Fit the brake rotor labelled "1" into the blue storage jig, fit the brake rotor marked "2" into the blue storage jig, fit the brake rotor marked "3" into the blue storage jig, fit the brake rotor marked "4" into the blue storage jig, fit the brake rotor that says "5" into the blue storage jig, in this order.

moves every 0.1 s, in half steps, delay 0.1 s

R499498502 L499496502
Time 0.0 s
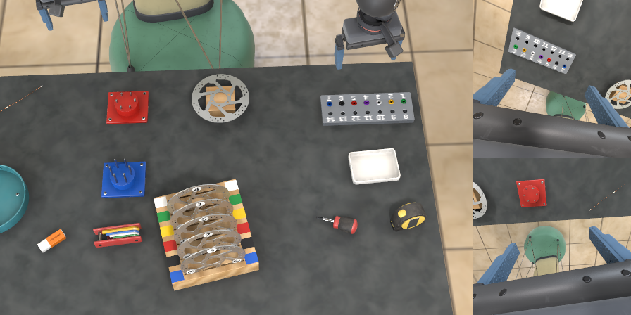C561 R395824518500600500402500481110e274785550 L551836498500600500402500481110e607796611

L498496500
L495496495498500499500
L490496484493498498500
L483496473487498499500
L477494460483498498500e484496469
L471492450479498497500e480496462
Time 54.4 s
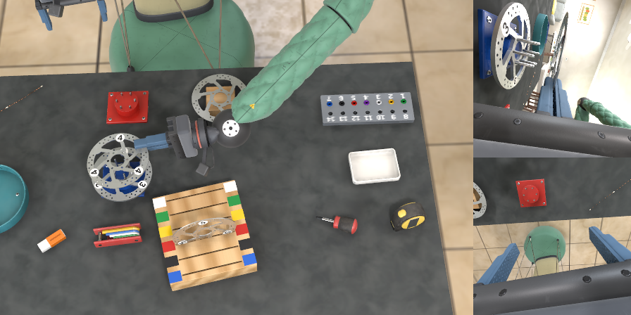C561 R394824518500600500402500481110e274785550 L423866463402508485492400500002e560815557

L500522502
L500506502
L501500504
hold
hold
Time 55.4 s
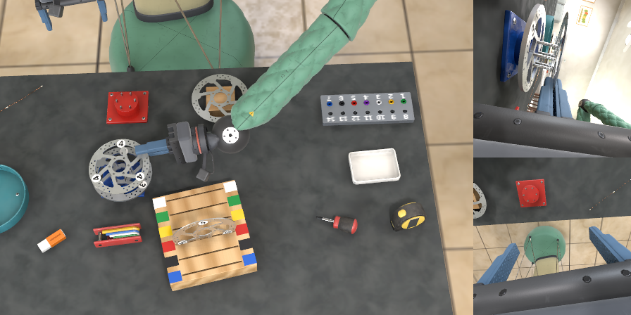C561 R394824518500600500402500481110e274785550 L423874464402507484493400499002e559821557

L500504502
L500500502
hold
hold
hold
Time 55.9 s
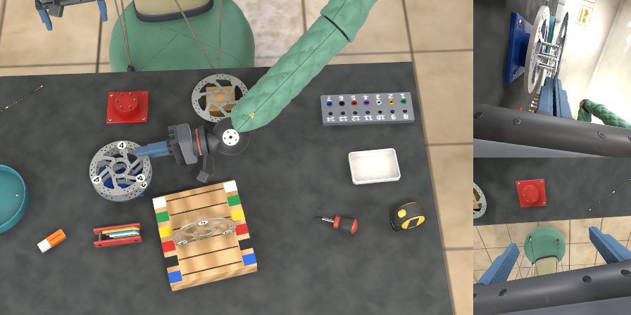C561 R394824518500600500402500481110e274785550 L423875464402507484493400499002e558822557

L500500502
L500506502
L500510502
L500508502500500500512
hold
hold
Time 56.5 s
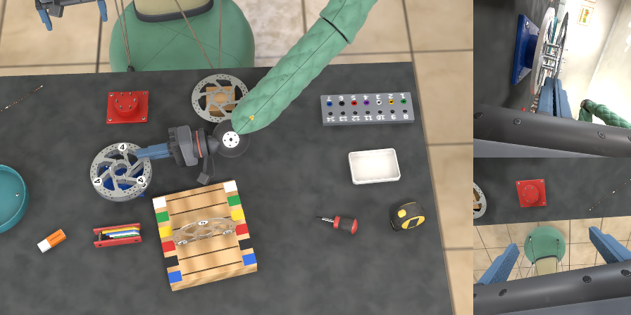C561 R394824518500600500402500481110e274785550 L423877463402507484493400499002e558823557

hold
hold
hold
L503498503
L514498505
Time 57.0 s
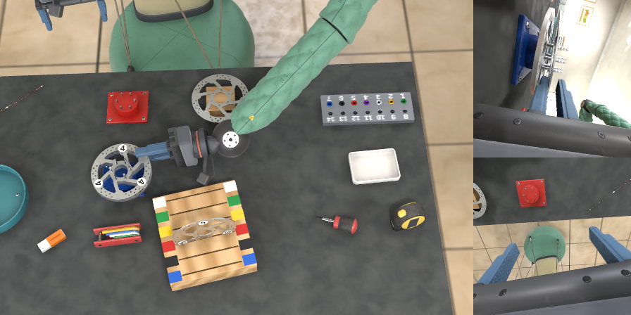C561 R394824518500600500402500481110e274785550 L423877463402507484493400499014e558823557

L529496507
L548494510
L557488512
L546464509495500497500
L522440505490502494500
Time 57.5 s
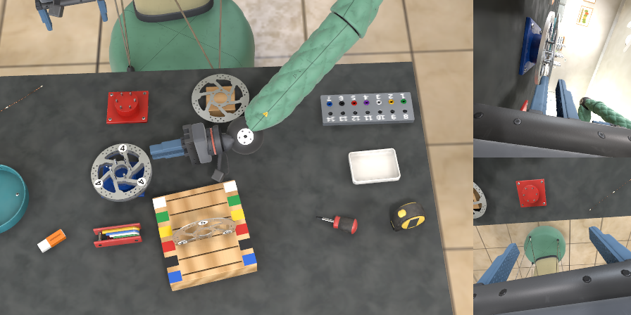C561 R394824518500600500402500481110e274785550 L433876465402507484493400499014e563822561

L498448500480506487500
L487480497473510482500
L483496496470512479500
L484498494470512479500
L486498495470510479500
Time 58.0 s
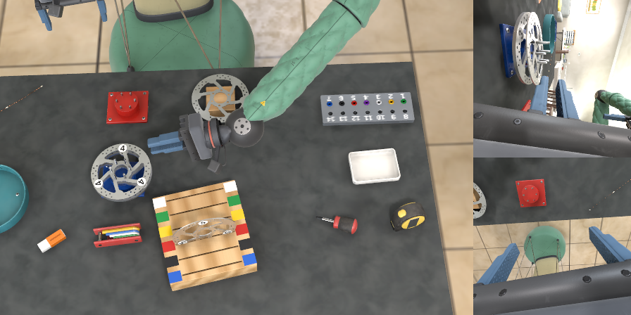C561 R394824517500600500402500481110e274785550 L431869464402518488480404520014e563811560

L485498498468510479500
L485496498468510479500
L484498496470510479500
L484498494470510479500
L484498494470510479500
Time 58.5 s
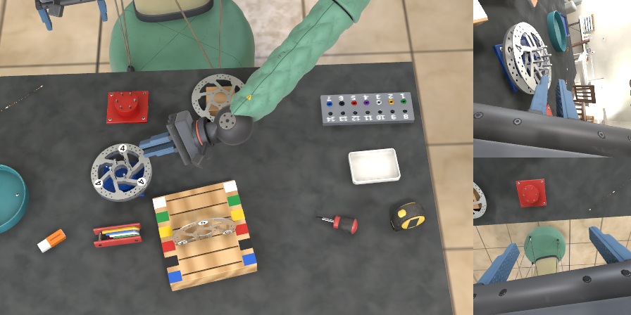C561 R394824518500600500402500481110e274785550 L427869463406533490467419548014e558802556

L486498493470510479500
L486498495470510479540
L486496493470510479540
L486498493470510479540
L486496493470512479540
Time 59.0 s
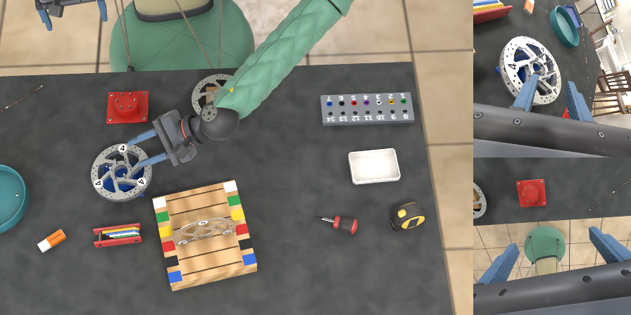C561 R394824518500600500402500481110e274785550 L423870460412547487459442571053e551793553

L488496493470510479540
L486496493470510479536
L486498493468510479500
L488496493468510479500
L486496493470510479500
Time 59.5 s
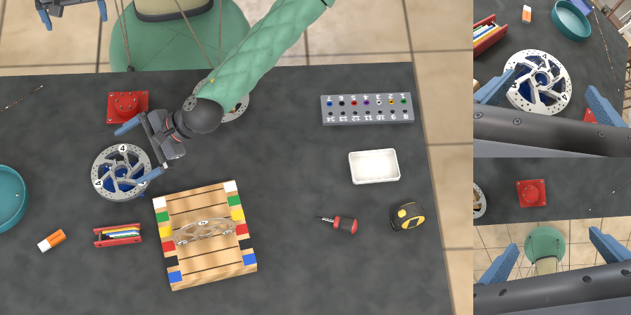C561 R394824518500600500402500481110e274785550 L419870458420558481459472587110e544783550

L486496493470510481500
L488500493475508482500
L493518496480506487500
L495532497487504491500
L500544502493502496500
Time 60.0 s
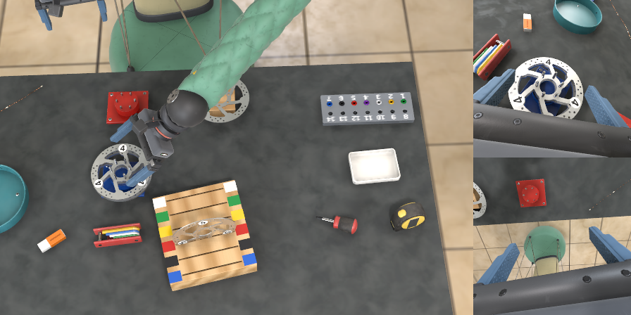C561 R394824518500600500402500481110e274785549 L416872456428564473463498593110e536774548

L502536500
L503528503
L500516502
L500506502
hold
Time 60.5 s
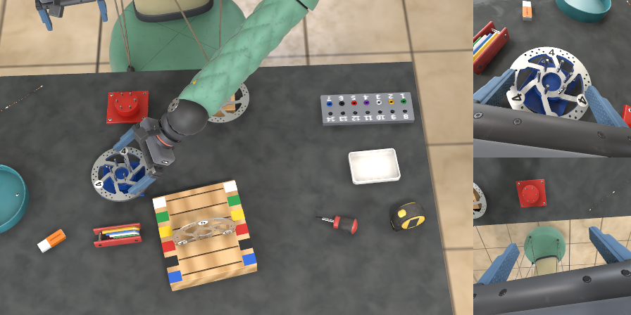C561 R394824518500600500402500481110e274785549 L415880455429564472464500593110e535780547

hold
hold
L500486502
L502468501500500500460
L508436500500500498460
L519418495500502498460
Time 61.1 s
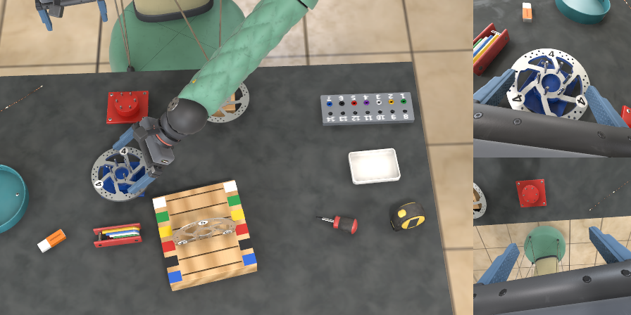C561 R394824517500600500402500481110e274785549 L415878455428564472464500593110e535778547

L548426479501504498460
L581452461503504495460
L601472450505504495460
L602480447504506493477
L605484449502506493500
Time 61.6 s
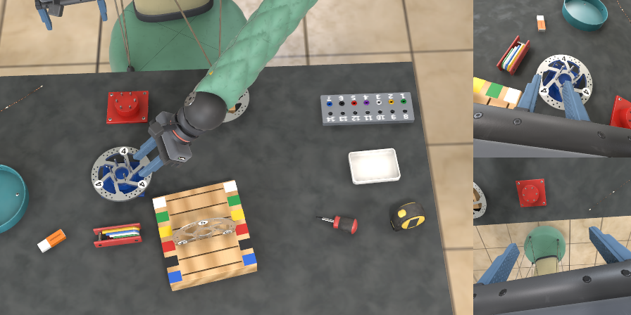C561 R394824518500600500402500481110e274785549 L430864448430567475466500594027e540771551

L601482451502506493500
L605484450502504493500
L605482449502504493500
L605484449502506493500
L605484449504506493500
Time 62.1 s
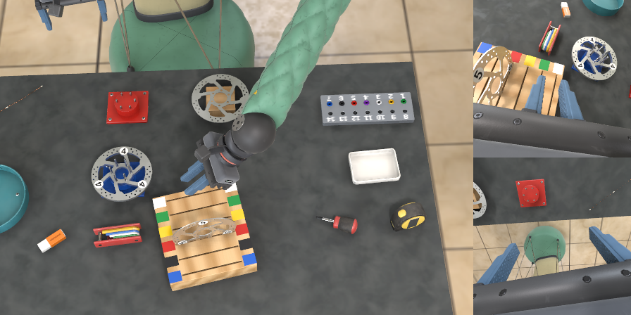C561 R394824518500600500402500481110e274785550 L457860434433572480471499596022e545775553

L599486452502504493500
L587486459503504495500
L570486468501504496500
L557488473501502496500
L539492482
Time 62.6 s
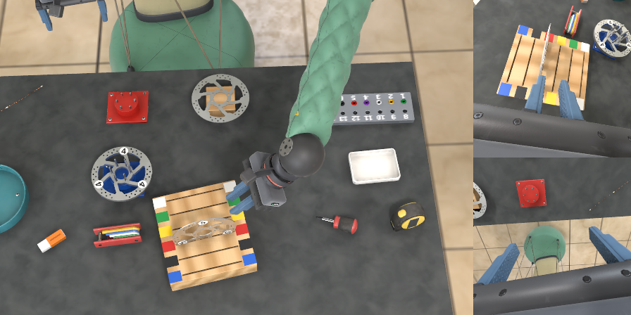C561 R394824518500600500402500481110e274785550 L480857422436575486475497597022e544781550

L526494489501500498500
hold
L505496503
hold
hold
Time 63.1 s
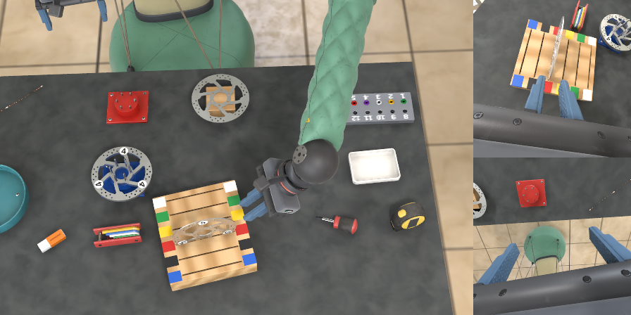C561 R394824518500600500402500481110e274785550 L486857418437577487476497597022e542783549

L494506500
L485516498
L472530497
L464538497
L464542497498500500500
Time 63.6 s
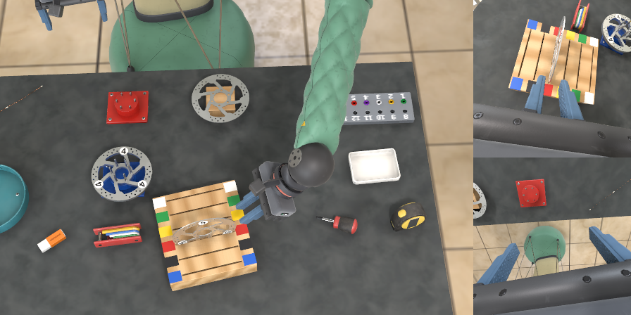C561 R394824518500600500402500481110e274785550 L483860418437577487476497597022e539786547

L472532495
L481522499
L488512501
L497504503
hold
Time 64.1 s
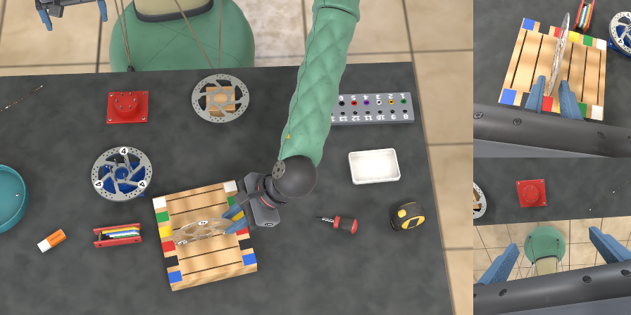C561 R394824518500600500402500481110e274785550 L476869416437577486476497597022e535791545

hold
L501496504500500500478
hold
hold
hold
hold
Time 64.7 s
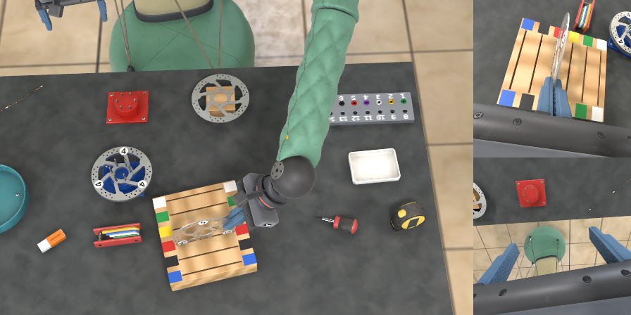C561 R394824518500600500402500481110e274785550 L475869416437577486476497597001e535791545

hold
L502484501
L502468501
L501440504
L498422507500498502500
L486434518510494508500
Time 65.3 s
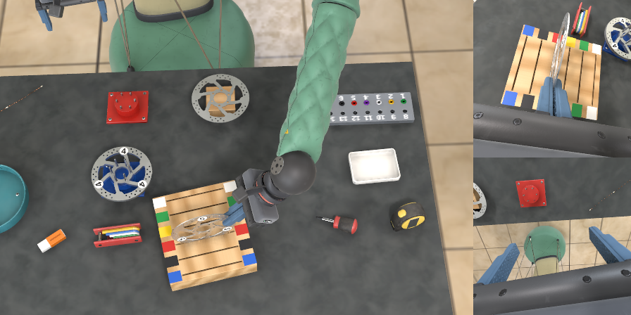C561 R394824517500600500402500481110e274785550 L475861416437577486476497597002e535788545

L472462530520490515500
L464490536526486520500
L462502539528484522500e492528492
L461508541530484521500e492530492
L459506541530484521500e496536493
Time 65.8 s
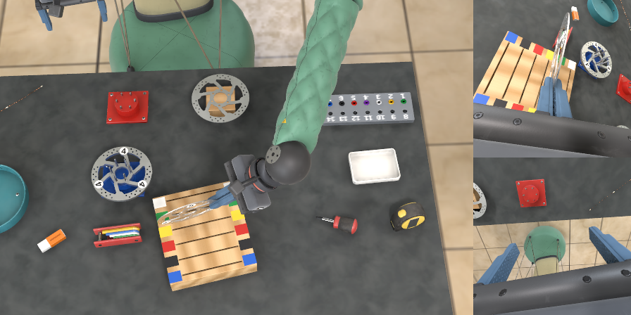C561 R394824517500600500402500481110e274785550 L467856423428569493467474591002e538784547

L461506543528486522500e499536494
L461508543529486524500
L459506541529484524500
L459506541528484522500
L461504541528484522500
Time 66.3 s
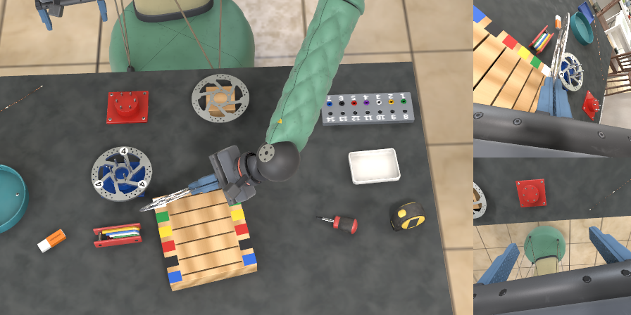C561 R394824518500600500402500481110e274785550 L456859434417555499463445575002e543787549

L459506541528484522500
L457506542528486522500
L459506541528486522500
L459504541528484522500
L458504544528484522500
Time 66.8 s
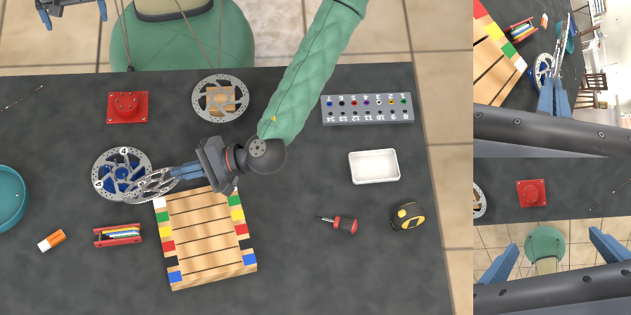C561 R394824518500600500402500481110e274785550 L445861444408539499466422553002e549793551

L459504541528484522500
L459502541528486522500
L457504542528486522500
L458502539528484522500
L457502540528484522500
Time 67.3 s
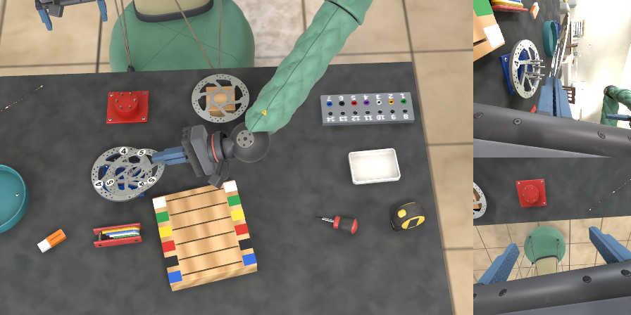C561 R394824518500600500402500481110e274785550 L434863454403523493476406526002e555800554

L457502542528484522500
L460502539526486520500
L467506533521488519500
L477522524516492513500
L489536513508496506500
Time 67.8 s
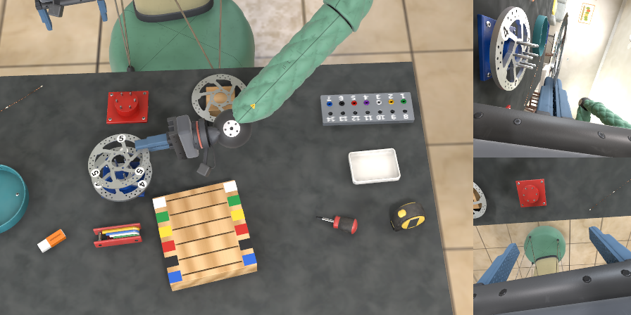C561 R394824518500600500402500481110e274785550 L424865463402509484491400501002e559812557

L497532505
L499522504500500502500
L501506504
hold
hold
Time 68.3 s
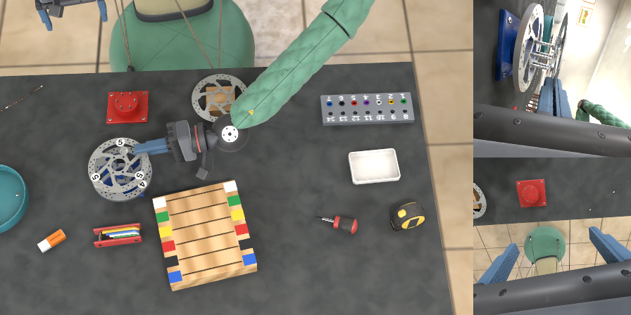C561 R394824518500600500402500481110e274785550 L423872463402507483493400499002e559819557

hold
L502502501
L502506500
L502508501499500502500
L502508501
L502508501
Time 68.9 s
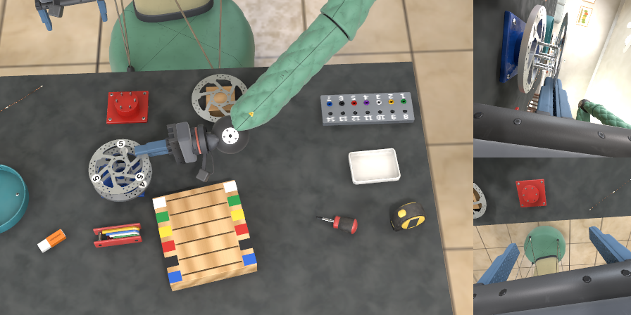C561 R394824518500600500402500481110e274785550 L423874463402507484493400499002e558820557

L502504501
hold
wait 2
L500500502
L500504502
L500508502
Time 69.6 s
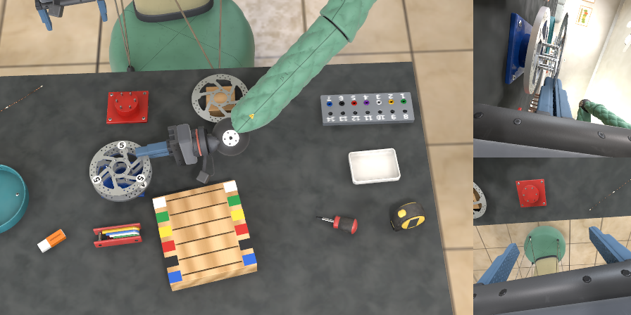C561 R394824518500600500402500481110e274785550 L423875463402507484493400499002e558822557

L502506501500500500512
hold
hold
hold
L503496503
L514496505
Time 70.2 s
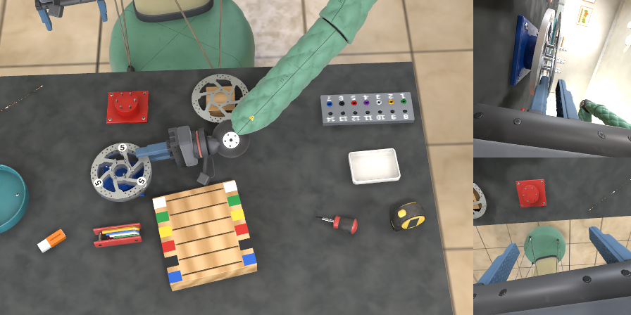C561 R394824518500600500402500481110e274785550 L423877463402507484493400499014e558823557

L527496508
L546496511
L557490512
L548464508495502497500
L520438505490504492500e506448499
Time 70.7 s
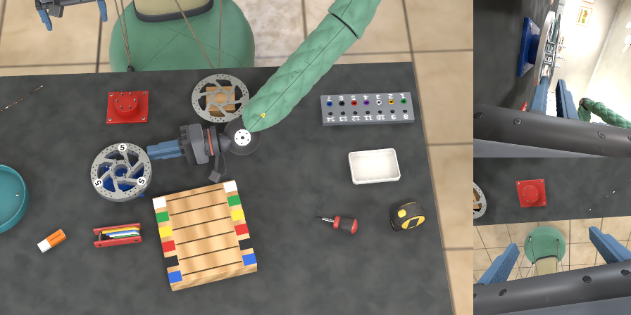C561 R394824518500600500402500481110e274785550 L431877465402507483493400499014e563821561

L496450499480506487500e486450485
L487478497473510482500e471462476
L484498496470512481500
L486498495470510479500
L484496496470510479500
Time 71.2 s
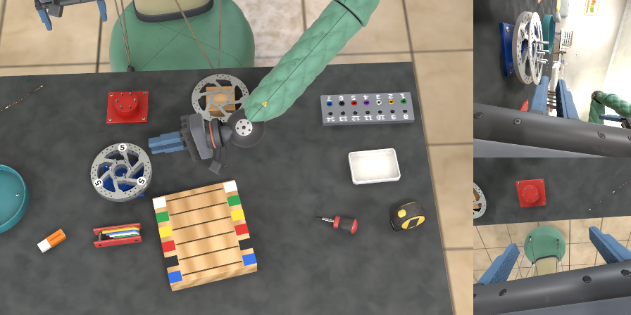C561 R394824518500600500402500481110e274786550 L432869464402516488482403518014e563809559

L485498498468510479500
L484498496470510479500
L484498496470510479500
L484496494470510479500
L486498493468510479500
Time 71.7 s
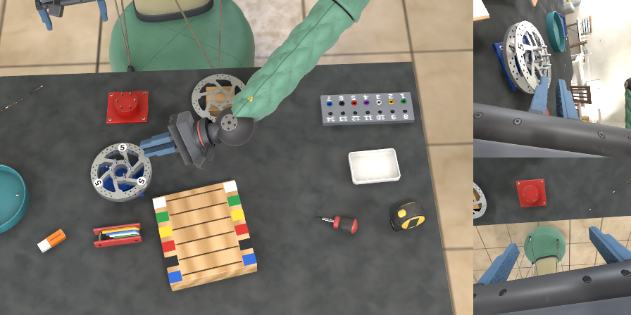C561 R394824518500600500402500481110e274785550 L427869462405531490468417545014e557800555

L484496496468510479500
L486498495470510479540
L486498495470510479540
L486496493470510479540
L484498494469510477540
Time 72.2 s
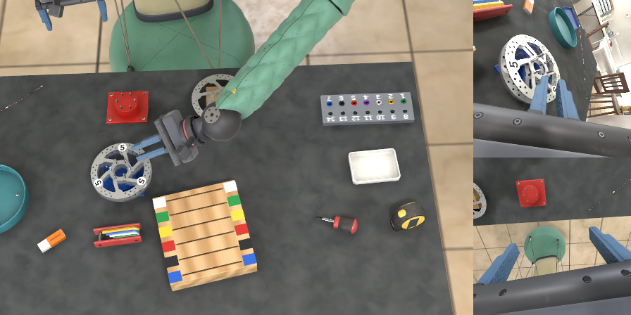C561 R394824518500600500402500481110e274785550 L423869460411545488460439569023e551791552

L486496493470510479540
L486498493470510479540
L488498493470510479540
L486496493468510479500
L488496493470510479500
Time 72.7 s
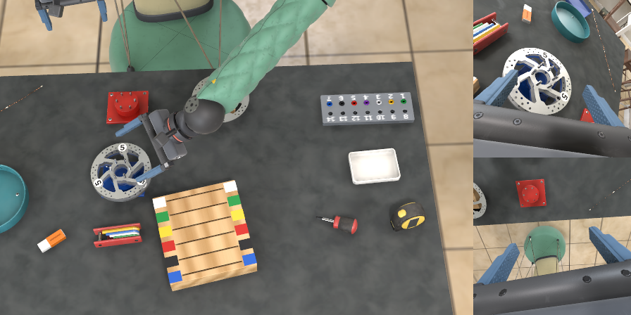C561 R394824518500600500402500481110e274785550 L419869458420557482458469585110e543781550

L488496493470510481500
L488498493473508482500
L493516496480506487500
L496532499487504491500
L498544500495502495500
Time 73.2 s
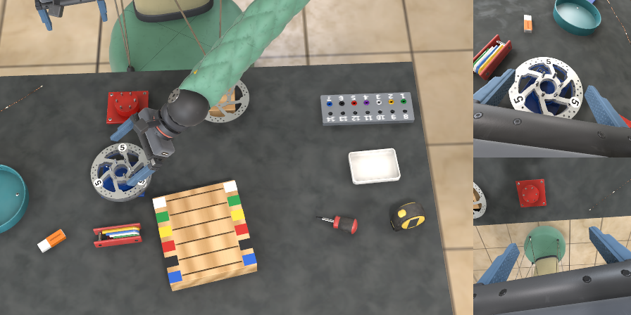C561 R394824518500600500402500481110e274785549 L416870455428564473463497593110e535773548

L500540500
L502528501
L501518504
L501506504
hold
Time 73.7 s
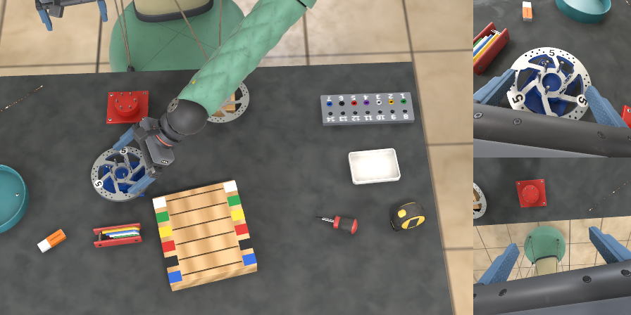C561 R394824517500600500402500481110e274785549 L415880455429565472464500593110e534778546

hold
hold
L502486501
L502470501
L500440502
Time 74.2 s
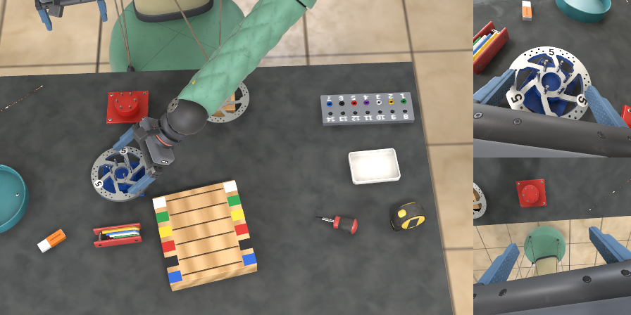C561 R394824518500600500402500481110e274785549 L415880455429564472464500593110e534778547

L502416508
L508398525
L515398544
L518414555
L519428557
